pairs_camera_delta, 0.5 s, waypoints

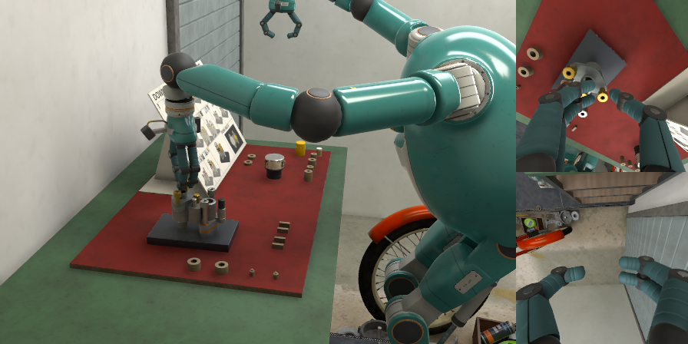R 78 -460 1902, -3 92 39, -98 -9 15, 42, tips 0 -30 129, 12 29 130, -12 29 130. L -162 15 1185, -2 92 39, -46 -36 81, 19, tips 0 19 145, 12 -17 146, -12 -18 146. Base. Camera 610, 2 -92 -39

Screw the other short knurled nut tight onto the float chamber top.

R: position x=+0 y=+0 z=+0 grip=-1 thumb thumb_x=+0 thumb_y=+0 thumb_z=+0 index index_x=+0 index_y=+0 index_z=+0 middle middle_x=+0 middle_y=+0 middle_z=+0 | L: position x=+4 y=+1 z=-3 rotation rx=+1.2 ry=-58.9 rz=-25.6 grip=+1 thumb thumb_x=+0 thumb_y=+0 thumb_z=+0 index index_x=+0 index_y=+0 index_z=+0 middle middle_x=+0 middle_y=+0 middle_z=+0 | base forward=+0 left=+0 turn_left=+0.0
